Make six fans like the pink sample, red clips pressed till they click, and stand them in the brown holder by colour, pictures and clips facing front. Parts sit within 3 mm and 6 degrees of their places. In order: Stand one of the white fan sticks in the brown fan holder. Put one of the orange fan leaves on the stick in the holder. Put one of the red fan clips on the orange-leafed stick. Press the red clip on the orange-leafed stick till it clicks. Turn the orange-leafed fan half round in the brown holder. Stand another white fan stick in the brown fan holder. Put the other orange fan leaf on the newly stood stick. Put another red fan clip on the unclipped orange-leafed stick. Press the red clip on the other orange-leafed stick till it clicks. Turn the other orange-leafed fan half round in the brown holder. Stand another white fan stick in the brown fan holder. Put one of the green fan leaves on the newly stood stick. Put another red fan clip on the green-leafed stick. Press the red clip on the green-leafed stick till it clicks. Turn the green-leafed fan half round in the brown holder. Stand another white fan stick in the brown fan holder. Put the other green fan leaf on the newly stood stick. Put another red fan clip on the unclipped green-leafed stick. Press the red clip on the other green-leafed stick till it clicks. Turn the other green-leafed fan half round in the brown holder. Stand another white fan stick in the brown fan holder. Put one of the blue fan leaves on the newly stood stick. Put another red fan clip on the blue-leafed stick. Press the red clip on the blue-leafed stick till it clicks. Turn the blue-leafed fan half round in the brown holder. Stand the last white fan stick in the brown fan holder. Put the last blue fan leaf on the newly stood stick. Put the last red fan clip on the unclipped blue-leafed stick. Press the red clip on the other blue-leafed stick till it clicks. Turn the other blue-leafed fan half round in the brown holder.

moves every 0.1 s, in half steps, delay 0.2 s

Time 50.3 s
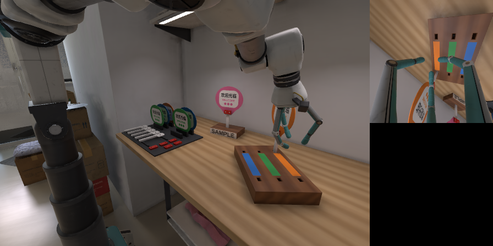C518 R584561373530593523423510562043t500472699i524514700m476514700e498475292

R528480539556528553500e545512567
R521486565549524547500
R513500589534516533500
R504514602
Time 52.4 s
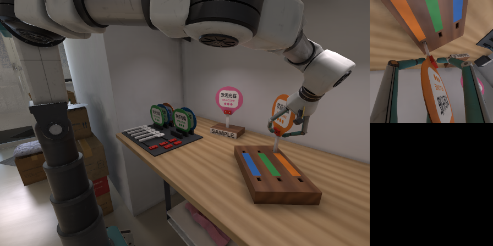C518 R590565407500578562450446568034t500477699i520511699m480511700e512481319

Rt500504500i496498500m504498500
Rt500504500i495498500m504497500
Rt500504500i499500500m505497500
Rt500504500
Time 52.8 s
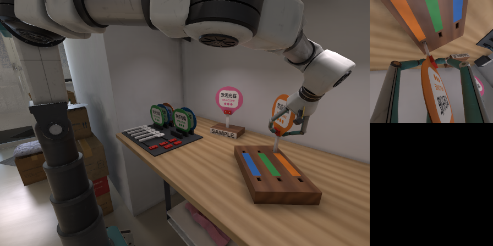C518 R590565407500578562450446568024t500482699i516509700m484509700e512481318

Rt500505500i501500499m506498499
Rm506498499
Rt500505500
Rt500505500i499500500m505498500
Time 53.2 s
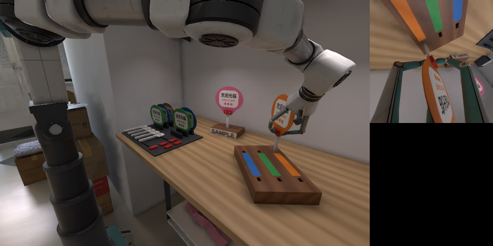C518 R590565407500578562450446568018t500488699i518510700m488506700e512481318

Rt500505500i499500500m505498500
Rt500499500m505498500
R496496501m505498500
Rt500509497i488493496m510495496
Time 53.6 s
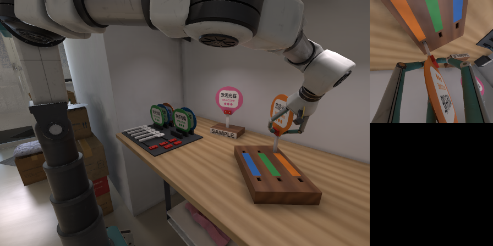C518 R590565407500578562450446568013t500492700i519511700m493503700e512481318

Rt500526489i468482486m529484483
Rt500539480i451472472m545476468
Rt500540477i447470467m548473464
Ri449470468
Rt500537479
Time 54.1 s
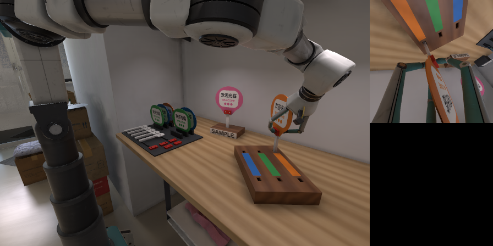C518 R590565407500578562450446568006t500496698i517510699m496502699e512481319

Ri450469469
Rm547473465
hold
hold
